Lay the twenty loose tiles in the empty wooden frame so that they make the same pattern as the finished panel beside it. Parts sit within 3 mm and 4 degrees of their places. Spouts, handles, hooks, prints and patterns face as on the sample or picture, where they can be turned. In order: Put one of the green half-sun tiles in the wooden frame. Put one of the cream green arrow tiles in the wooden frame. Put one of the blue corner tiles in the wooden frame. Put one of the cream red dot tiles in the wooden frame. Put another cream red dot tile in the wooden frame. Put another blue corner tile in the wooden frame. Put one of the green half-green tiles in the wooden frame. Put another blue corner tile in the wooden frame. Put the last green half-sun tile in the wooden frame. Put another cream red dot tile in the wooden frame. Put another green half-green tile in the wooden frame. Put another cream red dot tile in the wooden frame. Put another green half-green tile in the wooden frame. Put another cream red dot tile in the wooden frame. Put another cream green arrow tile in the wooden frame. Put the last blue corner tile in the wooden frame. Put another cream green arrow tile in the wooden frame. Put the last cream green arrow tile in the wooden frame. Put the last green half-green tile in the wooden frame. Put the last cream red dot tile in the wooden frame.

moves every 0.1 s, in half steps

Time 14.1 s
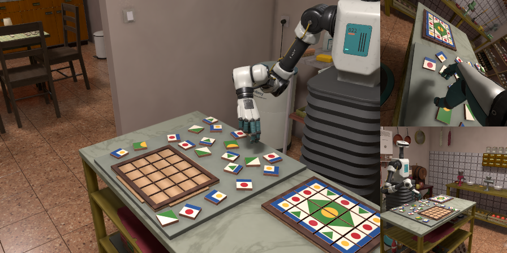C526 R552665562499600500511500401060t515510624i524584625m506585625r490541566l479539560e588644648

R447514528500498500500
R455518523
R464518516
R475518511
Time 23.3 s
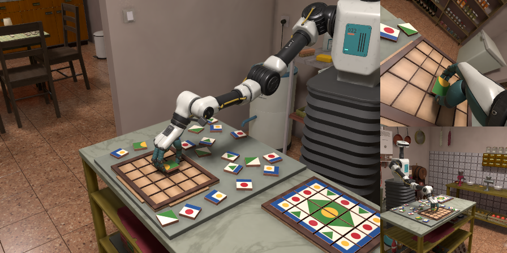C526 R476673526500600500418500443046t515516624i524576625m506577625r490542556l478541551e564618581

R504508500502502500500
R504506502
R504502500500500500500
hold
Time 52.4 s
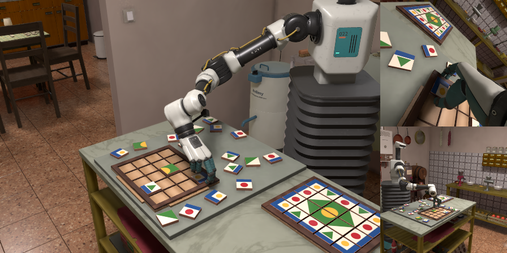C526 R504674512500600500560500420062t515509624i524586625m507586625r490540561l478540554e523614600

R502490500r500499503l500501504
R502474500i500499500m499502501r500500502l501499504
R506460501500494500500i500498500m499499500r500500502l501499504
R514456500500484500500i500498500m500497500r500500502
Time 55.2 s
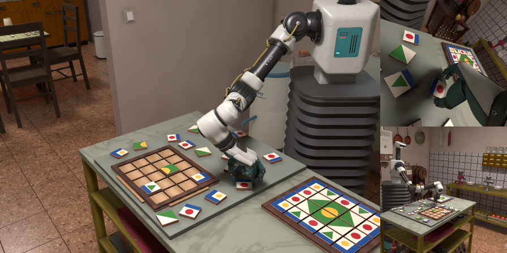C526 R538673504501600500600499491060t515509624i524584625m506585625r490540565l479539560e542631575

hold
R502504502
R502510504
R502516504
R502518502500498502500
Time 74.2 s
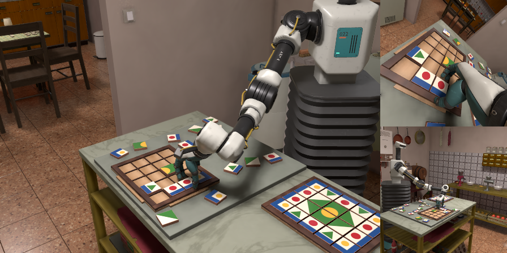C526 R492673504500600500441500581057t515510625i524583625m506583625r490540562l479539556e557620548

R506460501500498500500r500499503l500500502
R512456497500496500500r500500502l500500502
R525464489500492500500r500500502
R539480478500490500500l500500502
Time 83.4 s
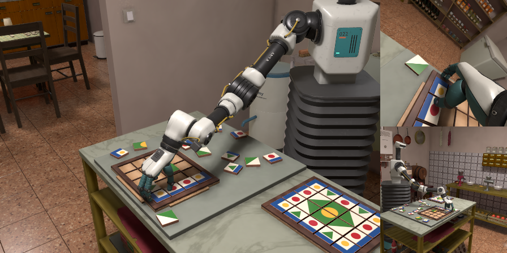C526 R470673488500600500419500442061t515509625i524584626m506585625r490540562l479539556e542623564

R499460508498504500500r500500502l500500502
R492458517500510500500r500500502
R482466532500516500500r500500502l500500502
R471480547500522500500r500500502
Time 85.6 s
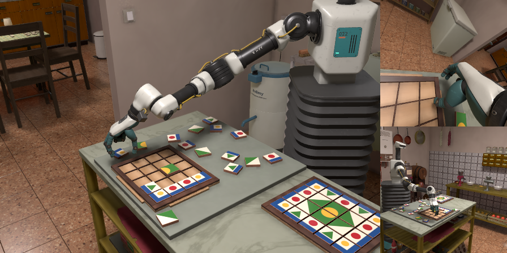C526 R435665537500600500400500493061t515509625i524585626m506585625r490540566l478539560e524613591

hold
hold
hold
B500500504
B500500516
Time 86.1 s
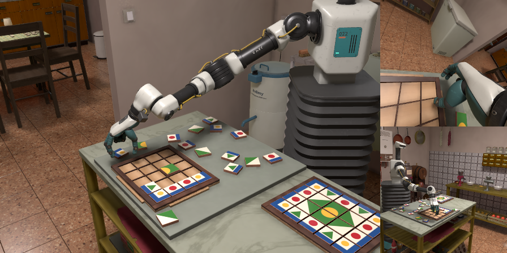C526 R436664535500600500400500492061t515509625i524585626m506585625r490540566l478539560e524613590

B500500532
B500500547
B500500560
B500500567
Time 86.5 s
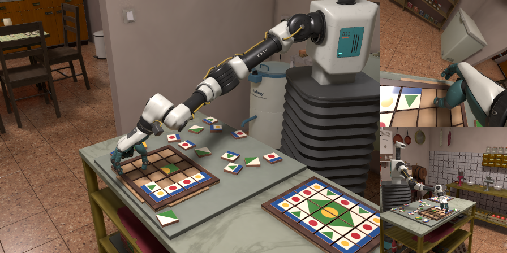C526 R449665504500600500403500477061t515509625i524585626m506585625r490540566l478539560e527613575

B500500568
B500500564
B500500557
B500500545
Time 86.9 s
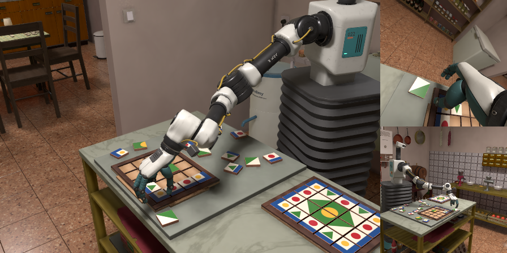C526 R472665470500600500409500459061t515509625i524585626m506585625r490540566l478539560e535613554

R504496504498500500500 B500500531
B500500513
hold
hold
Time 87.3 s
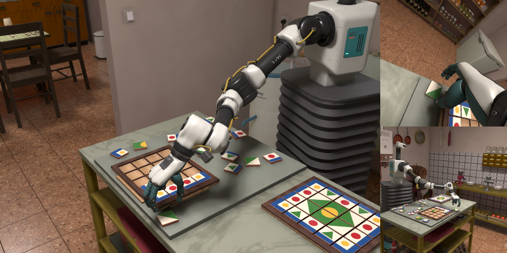C526 R477665464500600500410500456061t515509625i524585626m506585625r490540566l478539560e538614548

hold
hold
hold
R501502506
R499508508
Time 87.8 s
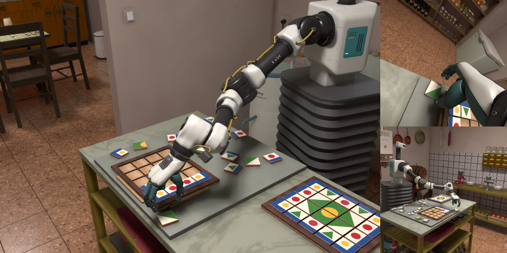C526 R477665464500600500410500456061t515509625i524585626m506585625r490540566l478539560e538614548

R499512512502502500500
R499514512
R499516512
R499518510
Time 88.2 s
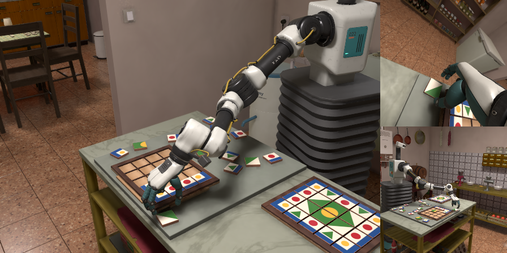C526 R476669466500600501410500457061t515509625i524585626m506585625r490540566l478539560e539615548

R499516508
R501512506498502500500
R502508504
R501504506
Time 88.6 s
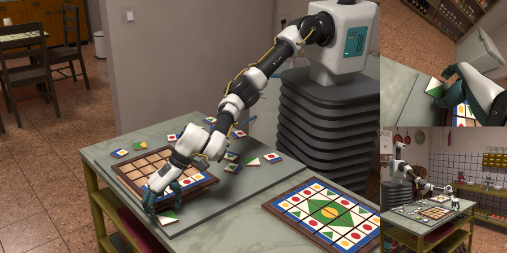C526 R476673466500600500410500457061t515509625i524585626m506585625r490540566l478539560e540616547

hold
R504496504
hold
hold
R508496499
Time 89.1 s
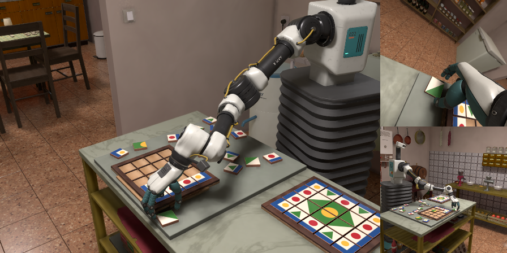C526 R476673466500600500410500457061t515509625i524585626m506585625r490540566l478539560e541616547

R511496495500498502500
R511500495
R508504497
R506510501
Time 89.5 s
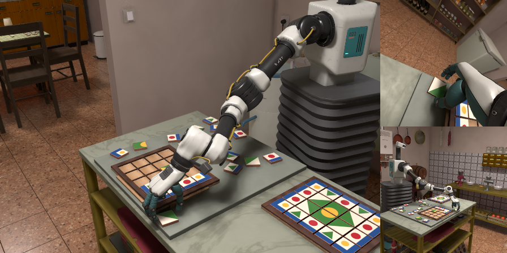C526 R477674465500600500410500457061t515509625i524585626m506585625r490540566l478539560e542617545

R506514503
R504514504
R504512504
R504506504500500500500
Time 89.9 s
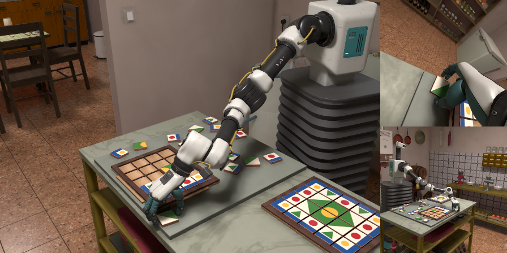C526 R477678465500600500410500456061t515509625i524585626m506585625r490540566l478539560e545618543

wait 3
Rt500501500
hold
hold
R503496506
hold
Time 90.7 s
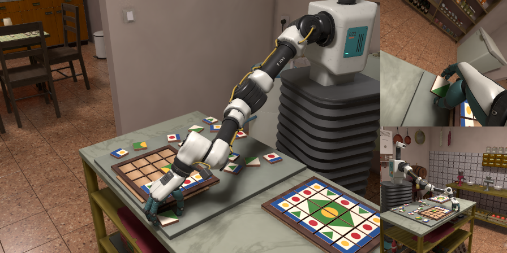C526 R477678465500600500410500456060t515509625i524585626m506585625r490540566l478539560e545618543

hold
hold
Rt499505500i500490500m500495500
hold
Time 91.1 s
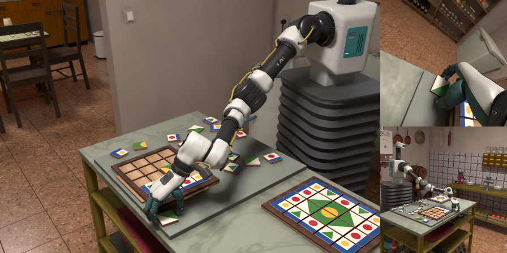C526 R477678465500600500410500456056t516510625i524579626m506583626r490540566l478539560e545618543

Ri500496500m500495500
Rt500504500m500500499
Rt500504500i500501500
Rt500504500
Rt500505500
hold
Rt500505500
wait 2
Rt500501499i500498499
Rt500506499i500496499m500498500r500501499l500500499
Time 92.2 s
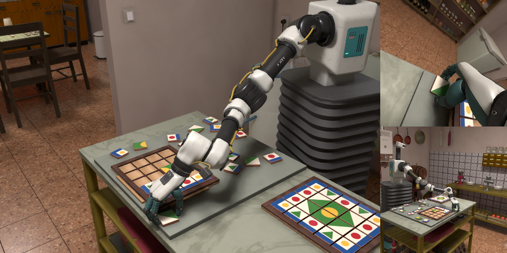C526 R477678465500600500410500456051t515513625i524577626m506582625r490540566l478539560e545618543

Rt500510499i500494499m500496500r500500497l501500497
Rt500513499m500495500
Rt501512499i499494500r500500497l501501497
R504488504t501512498i499492499m500496499r500500497l501501497
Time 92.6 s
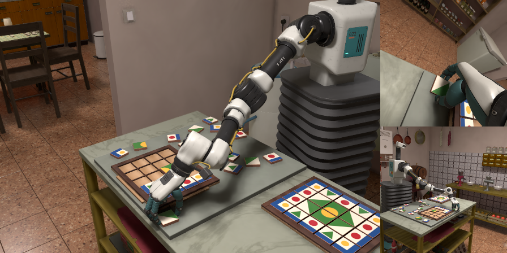C526 R477678465500600500410500456047t515516624i524577625m506579625r490540563l479539556e545618543

R504472502t501512498r500500497
R506458501500498500500i499491499r500500497l500500498
R514452498500496500500r500500497l500500498
R527456495500494500500
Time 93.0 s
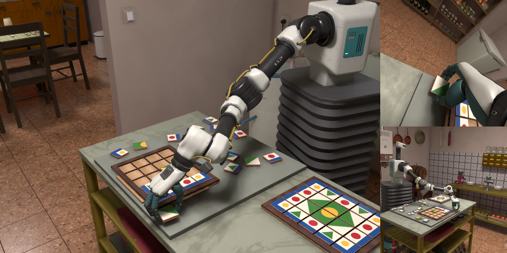C526 R478672464500600500411500455046t515516624i524577626m506578625r491540559l479540553e542617546

R541464488500492500500t502512499r500501498l500501498
R556470480500492500500
R567476473500490500500
R574482470500490500500r499501499l500501499
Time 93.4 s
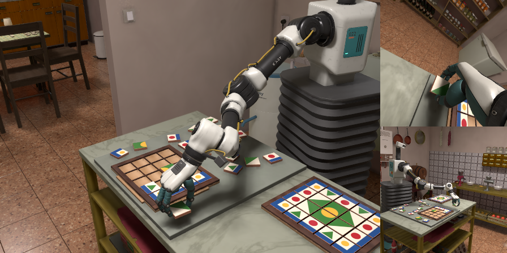C526 R488667460499600500413500450046t515516624i524577626m506578625r491541557l479541552e540617549

R572484470500490500500
R563486473500492500500
R551490479500492500500r500502499
R533492490
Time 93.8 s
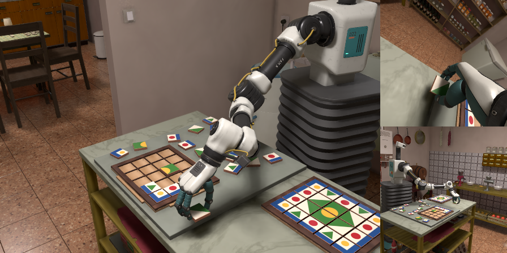C526 R500665454499600500416500445046t515516624i524577626m506578625r490542556l478542551e544621546

R514494498
hold
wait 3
R502496502
hold
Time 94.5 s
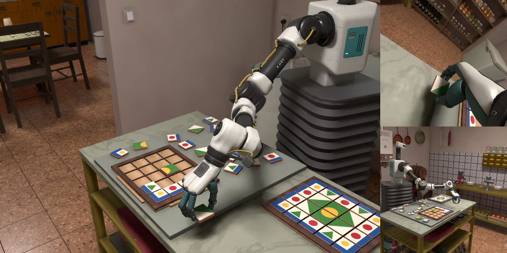C526 R502665453499600500417500444046t515516624i524577626m506578625r490543556l478542551e545621546

R502496500
hold
R502496502
hold
hold
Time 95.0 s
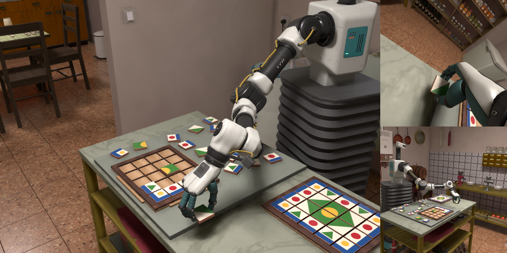C526 R502665453499600500417500444046t515516624i524577626m506578625r490543556l478542551e545621546

B494498494
B485493485
B474489475
B466486467
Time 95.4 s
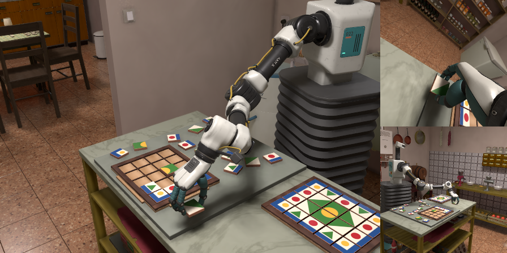C526 R495665460499600501415500447046t515516624i524577626m506578625r490543556l478542551e538621555

B461485461
B461485461
B463485464
B469487470
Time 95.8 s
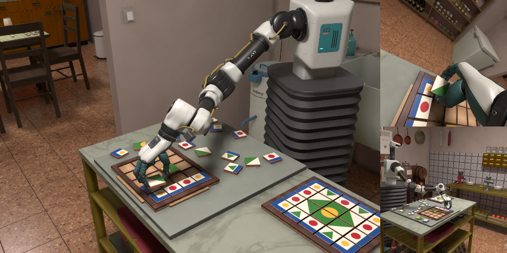C526 R464665497500600500409500458046t515516624i524577626m506578625r490543556l478542551e522621581

B478491478
B490496488
B496498494
B492495491
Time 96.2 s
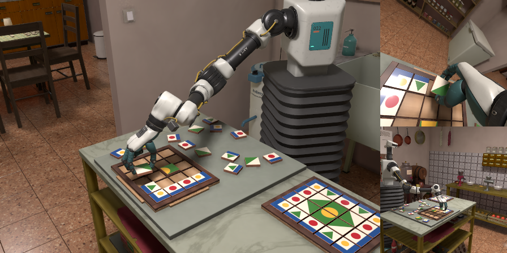C526 R455664510500600500408500462046t515516624i524577626m506578625r490543556l478542551e517621591

B484489482
B475484474
B470481468
B467479466
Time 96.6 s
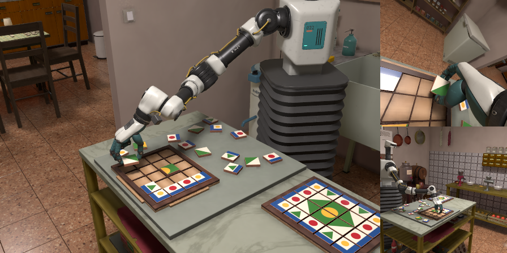C526 R439665531500600501405500469046t515516624i524577626m506578625r490543556l478542551e506621609

B466479465
B469481468
B475485473
B482489480
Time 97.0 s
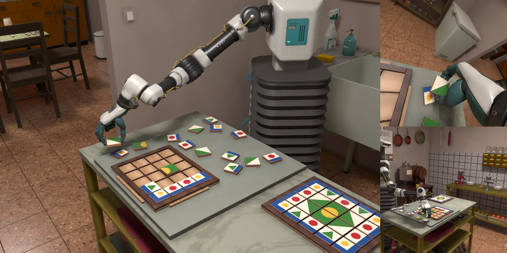C526 R422665559500600500403500477046t515516624i524577626m506578625r490543556l478542551e495621632

B491494489
hold
hold
hold
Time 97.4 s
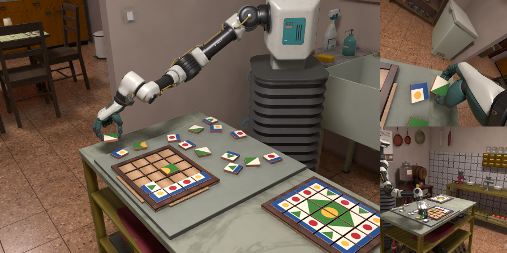C526 R418665567500600500402500480046t515516624i524577626m506578625r490543556l478542551e494621636

hold
hold
hold
hold
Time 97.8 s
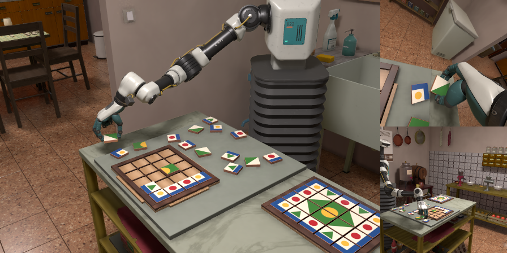C526 R418665567500600501402500480046t515516624i524577626m506578625r490543556l478542551e494621636

hold
hold
R515496488500496500500
R529496473498492500500
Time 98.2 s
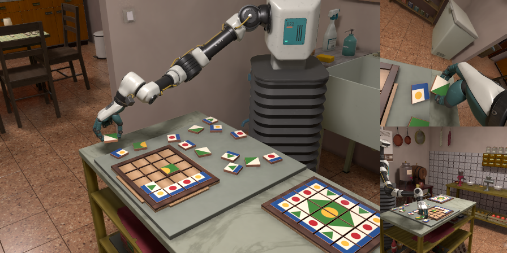C526 R419665567500600501402500479046t515516624i524577626m506578625r490543556l478542551e494621636

R547496455498490500500
R559496440500488500500
R570498427500486500500
R577498420500486500500
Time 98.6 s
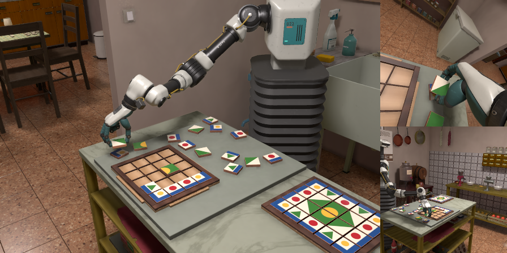C526 R429665555500600500404500471046t515516624i524577626m506578625r490543556l478542551e500625629

R579498418500486500500
R579498418500486500500
R579498418500486500500
R581496418500486500500
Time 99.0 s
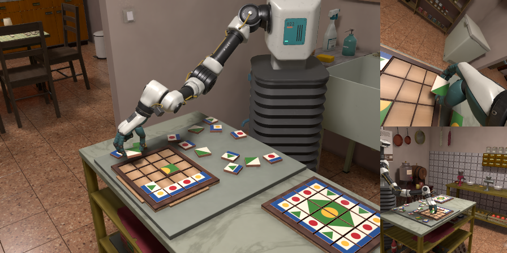C526 R443665540500600500407500463046t515516624i524577626m506578625r490543556l478542551e510628616

R579496418498486500500
R577498420498486500500
R575498424500486500500
R570498431500486502500
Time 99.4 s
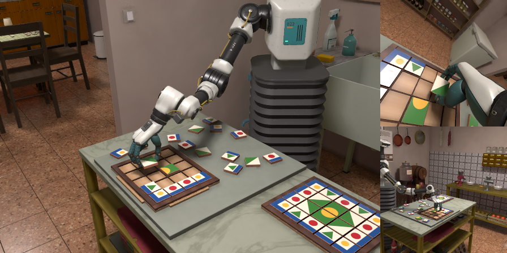C526 R460666521500600500412500453046t515516624i524577626m506578625r490543556l478542551e522627603

R561502440500486500500
R552506447498486500500
R541510458498488500500
R534516469500490500500
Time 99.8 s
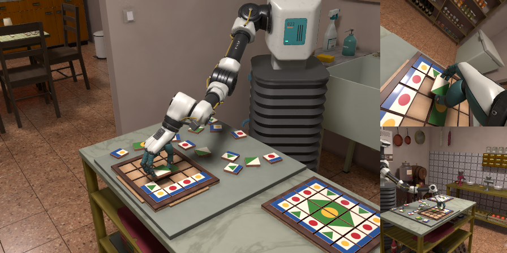C526 R470668510500600500416500445046t515516624i524577626m506578625r490543556l478542551e529623595

R526516479500492500500
R520512484498492500500
R513510491
R509504495
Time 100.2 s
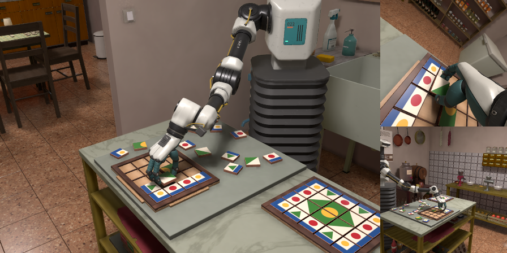C526 R474671506500600500419500441046t515516624i524577626m506578625r490543556l478542551e531621593

hold
hold
R502496502
hold
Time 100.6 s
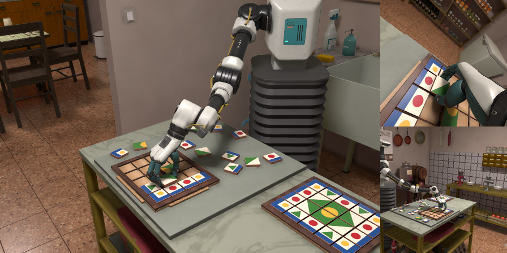C526 R474672505500600500419500441046t515516624i524577626m506578625r490543556l478542551e532620592

hold
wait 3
R501494506
hold
hold
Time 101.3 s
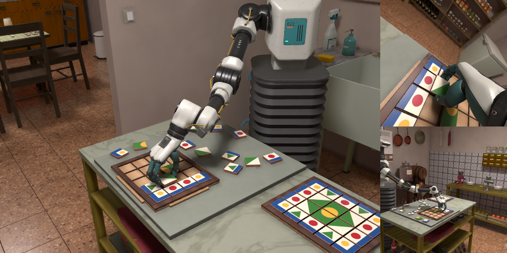C526 R474672506500600500419500441046t515516624i524577626m506578625r490543556l478542551e532621592

hold
R497496506502502502500
R495496511502506502500
R495496511500506500500
R497498510500506500500
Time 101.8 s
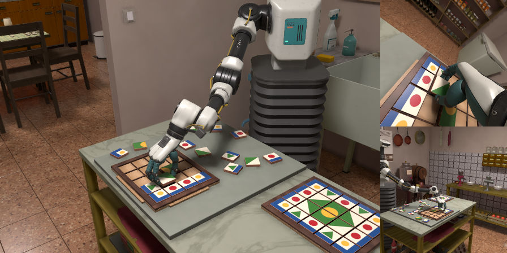C526 R473672507499600500418500443046t515516624i524577626m506578625r490543556l478542551e531621593

R499498506
R502500504
R502500502
R502500504
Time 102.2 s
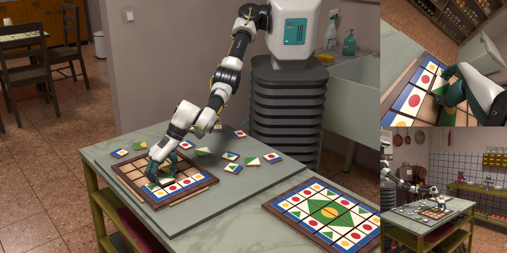C526 R473673507499600500417500445046t515516624i524577626m506578625r490543556l478542551e531621593

hold
hold
R504496502
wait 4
R504496500
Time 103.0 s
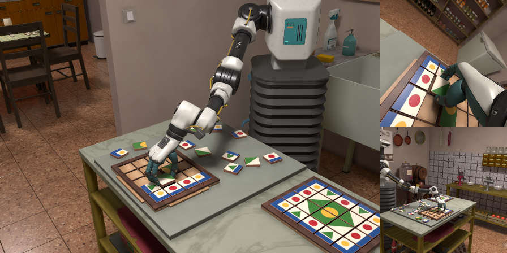C526 R473673508499600500417500445046t515516624i524577626m506578625r490543556l478542551e531621593

Rt502512498i499490498m500497500
hold
hold
R502496502t501509499i499493499m500498500
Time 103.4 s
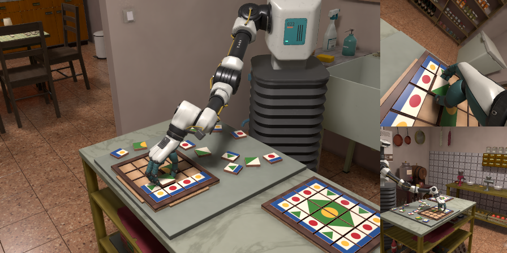C526 R473673507499600500417500445046t516516624i524576625m506578625r490543556l478542551e531621592

Rt500503500i500498500m500499500
Rt500499500i500501500m500501500
Rt500497500i500504500m500504500
Rt500496500i500505500m500506500
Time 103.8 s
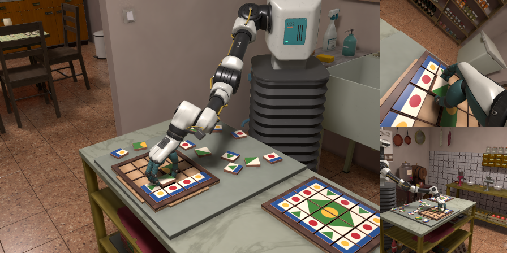C526 R473673507499600500417500445051t516513624i524579625m506581625r490543556l478542551e531620592

Rt500495500i500508500r500498504l500499504
Ri500508500l500499503
Rt500498500r500498507l501498505
R502494502r500500504l500500503
